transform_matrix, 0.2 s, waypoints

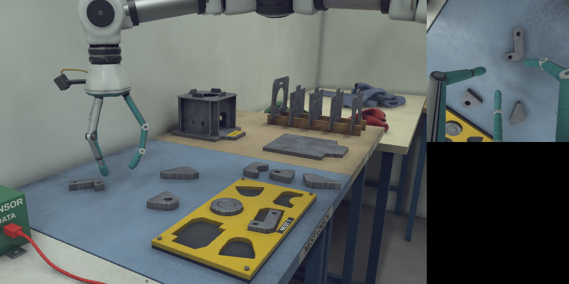R 659 -20 923, -1 0 -100, 18 -98 0, 76, tips 0 -33 199, 57 33 199, -29 17 200. Base. Camera 153 537 1185, 43 -86 -28, -89 -45 0
matrix: 0.984 0.178 -0.011 0.659 0.178 -0.984 0.002 -0.020 -0.011 -0.004 -1.000 0.923; gripper: 0.076; thumb: 0.000 -0.033 0.199; index: 0.057 0.033 0.199; middle: -0.029 0.017 0.200
base: 0.000 0.000 0.000

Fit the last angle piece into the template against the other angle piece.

matrix: 0.940 0.340 -0.002 0.696 0.340 -0.940 -0.002 -0.023 -0.002 0.002 -1.000 0.907; gripper: 0.075
